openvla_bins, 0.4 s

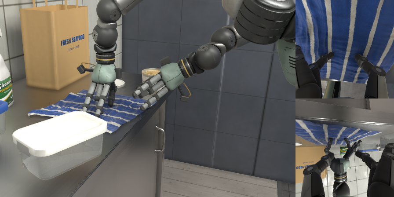R -26 -23 1036, -88 43 21, -6 34 -94, 55, tips 0 -37 145, 23 101 131, 0 35 146, -23 101 131. L -138 24 1093, -3 94 34, 33 -31 89, 54, tips 0 36 145, 23 -103 129, 0 -36 147, -23 -103 129. Camera 423, 3 -94 -35

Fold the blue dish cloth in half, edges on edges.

122 146 135 127 115 139 111 128 128 128 128 128 128 128 128 128 128 128 128 129 128 128 128 128 128 114 128 129 127 128 128 128 128 128 128 128 128 128
